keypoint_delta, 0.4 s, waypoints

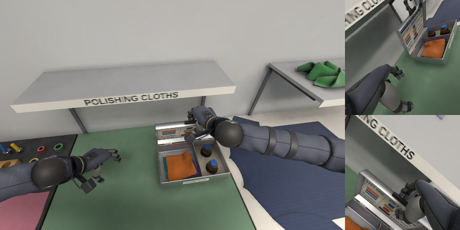R 88 448 427, -12 91 40, -26 -41 87, 33, tips 15 22 125, 23 70 125, 6 71 125, -10 40 66, -21 39 59. L -242 547 281, 4 100 8, -43 9 -90, 70, tips 15 -4 124, 24 -90 125, 6 -89 125, -10 -41 66, -21 -39 60. Head 0 43. Camera 720, 0 68 73, 100 0 0

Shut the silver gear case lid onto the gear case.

R501498496498499503500503495t500500499i501500501m500500500l500500501 L500500500498500496502500504t500501500m500499500r500500500l500500500
